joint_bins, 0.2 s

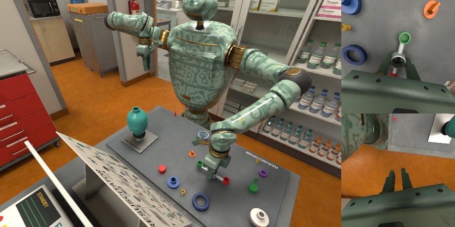R joints 125 43 -87 132 -101 113 -58, 333 -149 271, 0 0 -100, 94 34 0, 18. L joints 113 55 -127 91 119 -76 142, 512 376 43, 0 0 -100, -100 0 0, 38. Torso joints 288. Base. Camera 925 489 625, -62 -49 -61, -63 77 2

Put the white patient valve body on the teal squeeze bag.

128 128 128 128 128 128 128 42 134 129 129 130 133 121 130 84 128 128 128 128
